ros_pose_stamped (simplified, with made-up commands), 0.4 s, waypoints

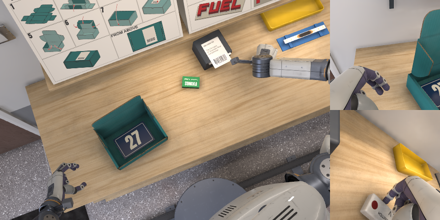R 492 -468 15, -16 -16 -97, 69 -72 0, 28, tips 15 17 125, 15 77 126, 6 43 74, -10 40 66, -21 39 59. L 472 367 153, -3 -54 -84, -100 6 0, 50, tips 15 -14 125, 23 -79 125, 6 -80 125, -9 -40 66, -21 -39 60. Base. Camera 253 139 1332, 21 -12 -97, -54 -84 -1
right_pose: {position: {x: 0.4923, y: -0.4678, z: 0.0154}, orientation: {x: 0.922, y: 0.370, z: -0.106, w: 0.043}}
right_gripper: {position: 0.0281}
right_thumb: {thumb_x: 0.0151, thumb_y: 0.0167, thumb_z: 0.1246}
right_index: {index_x: 0.0152, index_y: 0.0765, index_z: 0.1257}
right_middle: {middle_x: 0.0062, middle_y: 0.0431, middle_z: 0.0745}
right_ring: {ring_x: -0.0098, ring_y: 0.0401, ring_z: 0.0659}
right_little: {little_x: -0.0210, little_y: 0.0393, little_z: 0.0591}
left_pose: {position: {x: 0.4718, y: 0.3673, z: 0.1526}, orientation: {x: 0.657, y: -0.698, z: 0.195, w: 0.206}}
left_gripper: {position: 0.0503}
left_thumb: {thumb_x: 0.0154, thumb_y: -0.0142, thumb_z: 0.1246}
left_index: {index_x: 0.0234, index_y: -0.0794, index_z: 0.1254}
left_middle: {middle_x: 0.0060, middle_y: -0.0797, middle_z: 0.1252}
left_ring: {ring_x: -0.0095, ring_y: -0.0396, ring_z: 0.0660}
left_little: {little_x: -0.0212, little_y: -0.0392, little_z: 0.0598}
base: {forward: 0.0000, left: 0.0000, turn_left: 0.000}

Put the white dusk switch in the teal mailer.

right_pose: {position: {x: 0.4923, y: -0.4679, z: 0.0152}, orientation: {x: 0.922, y: 0.370, z: -0.106, w: 0.043}}
right_gripper: {position: 0.0168}
right_thumb: {thumb_x: 0.0151, thumb_y: 0.0242, thumb_z: 0.1246}
right_index: {index_x: 0.0152, index_y: 0.0665, index_z: 0.1257}
right_middle: {middle_x: 0.0063, middle_y: 0.0431, middle_z: 0.0746}
right_ring: {ring_x: -0.0099, ring_y: 0.0402, ring_z: 0.0656}
right_little: {little_x: -0.0216, little_y: 0.0394, little_z: 0.0593}
left_pose: {position: {x: 0.4719, y: 0.3672, z: 0.1526}, orientation: {x: 0.657, y: -0.698, z: 0.195, w: 0.206}}
left_gripper: {position: 0.0504}
left_thumb: {thumb_x: 0.0154, thumb_y: -0.0144, thumb_z: 0.1246}
left_index: {index_x: 0.0233, index_y: -0.0796, index_z: 0.1257}
left_ring: {ring_x: -0.0095, ring_y: -0.0396, ring_z: 0.0656}
left_little: {little_x: -0.0211, little_y: -0.0392, little_z: 0.0598}
base: {forward: 0.0000, left: 0.0001, turn_left: 0.000}
